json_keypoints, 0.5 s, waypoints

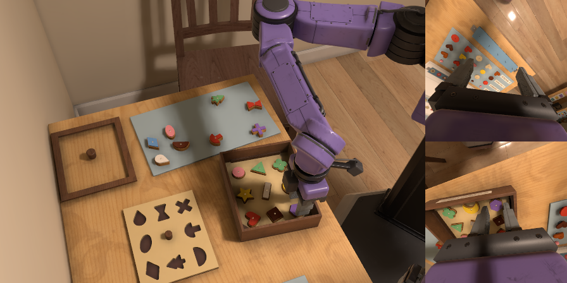R 427 -271 853, 1 0 -100, 66 75 0, 32. L 581 5 1028, 0 0 -100, 0 100 0, 94. Base. Camera 921 -141 1694, -49 -36 -80, -59 80 0
{"right": {"points": [426.1, -271.3, 973.4, 409.7, -290.9, 853.3, 443.8, -252.0, 853.4]}, "left": {"points": [580.9, 4.6, 1147.8, 581.0, 61.6, 1027.7, 580.9, -52.4, 1027.8]}, "base": [0.0, 0.0, 0.000]}

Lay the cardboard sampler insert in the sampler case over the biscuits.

{"right": {"points": [477.1, -316.7, 1008.1, 460.3, -336.2, 888.1, 494.5, -297.5, 888.1]}, "left": {"points": [580.7, 4.6, 1147.8, 580.9, 61.5, 1027.8, 580.8, -52.5, 1027.9]}, "base": [0.2, 0.0, 0.000]}
